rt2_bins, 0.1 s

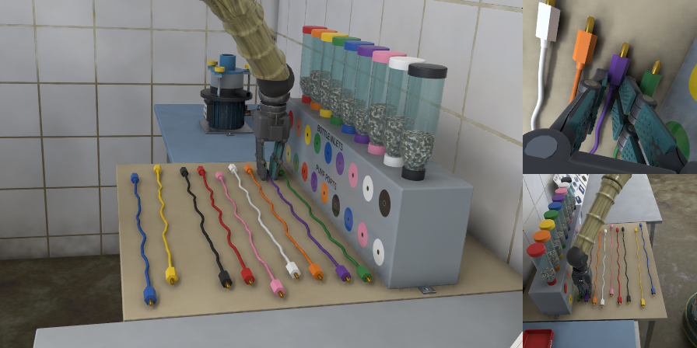R 878 -422 20, 3 5 -100, 82 -58 -1, 17. Base. Camera -252 -1354 503, 73 61 -32, 66 -75 5

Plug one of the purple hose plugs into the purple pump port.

0 127 128 136 128 128 126 222 128 128 128
